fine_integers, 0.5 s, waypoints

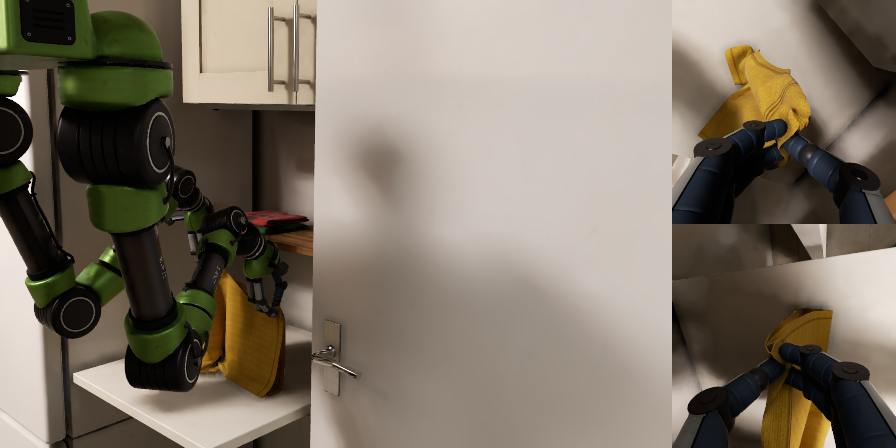R 575 14 1057, 27 0 -96, -96 0 -27, 0, tips 0 -8 146, 12 4 147, -12 5 147. L 575 238 1131, 28 0 -96, 83 51 24, 0, tips 0 7 145, 12 -6 146, -12 -5 146. Camera -379 -1027 1492, 73 66 -17, 67 -74 2
57484,1422,105731,-20808,20740,-2898,0,0,-755,14552,1152,422,14710,-1152,471,14714,57470,23782,113096,14262,25119,1952,0,0,727,14531,1151,-595,14646,-1151,-463,14615

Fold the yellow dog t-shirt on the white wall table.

57411,1376,105663,-20822,20757,-2905,0,0,1763,13110,1151,-1520,13663,-1152,-1495,13660,57429,23798,113084,14281,25157,1921,0,0,-1733,13104,1151,1303,13715,-1152,1375,13627
